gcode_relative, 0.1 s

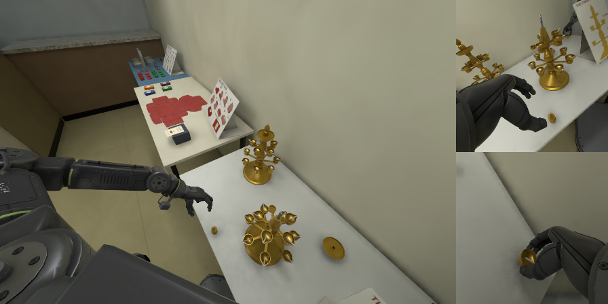R 295 -623 758, 0 0 -100, 96 -27 0, 30, tips 13 17 104, 20 59 106, 5 59 105, -8 34 52, -17 33 47. L 323 197 933, -26 -22 -94, -64 77 0, 50, tips 13 -8 105, 20 -70 105, 5 -71 105, -8 -34 55, -18 -33 50. Base. Camera 129 24 1492, 66 22 -72, 32 -95 0

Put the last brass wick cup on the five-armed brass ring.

T1 G91 G1 X12.0 Y17.1 Z5.8 A0.2 B0.1 C3.0 S14.8
T1 M100 (ring) 0.1 -0.1 -1.2
T1 M100 (little) -0.8 0.0 -1.4
T2 G91 G1 X0.0 Y0.0 Z0.0 A0.0 B0.0 C0.0 S50.1
